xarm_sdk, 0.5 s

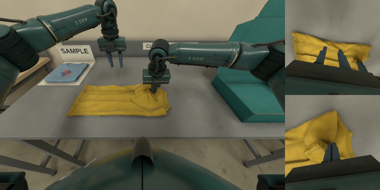R 477 -58 46, 19 -2 -98, 1 -100 2, 2. L 570 130 136, -3 0 -100, 1 -100 0, 36. Base. Head 0 45. Camera 111 0 380, 71 0 -71, 0 -100 0
right.set_servo_cartesian([477.1, -58.1, 46.5, 179.0, -10.8, 0.8])
right.set_gripper_position(18)
left.set_servo_cartesian([569.6, 130.1, 136.1, 179.9, 1.9, 0.3])
left.set_gripper_position(280)
base.move(0.0, 0.0, 0.0)
head.move(0.0, 45.1)

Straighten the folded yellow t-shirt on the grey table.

right.set_servo_cartesian([447.9, -45.8, 53.6, 179.0, -10.7, 0.8])
right.set_gripper_position(12)
left.set_servo_cartesian([569.6, 130.1, 136.0, 179.8, 1.9, 0.3])
